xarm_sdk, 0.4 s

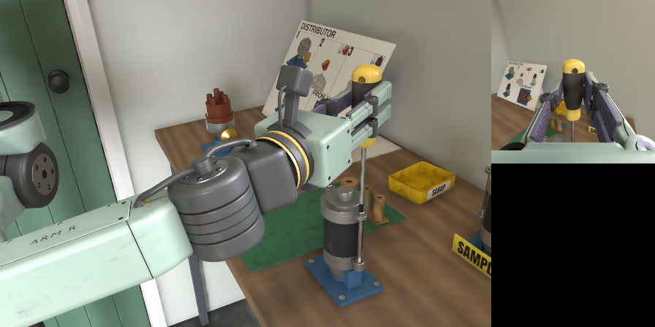R 706 -267 312, 85 53 6, 53 -85 1, 32. Base. Camera 457 -702 497, 20 86 -47, 96 -27 -9
arm.set_servo_cartesian([706.2, -266.6, 312.3, 10.2, -86.3, -158.1])
arm.set_gripper_position(226)
base.move(0.0, 0.0, 0.0)

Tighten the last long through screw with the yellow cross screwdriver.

arm.set_servo_cartesian([706.4, -262.9, 308.9, 1.9, -86.6, -176.6])
arm.set_gripper_position(0)
base.move(0.0, 0.1, 0.0)
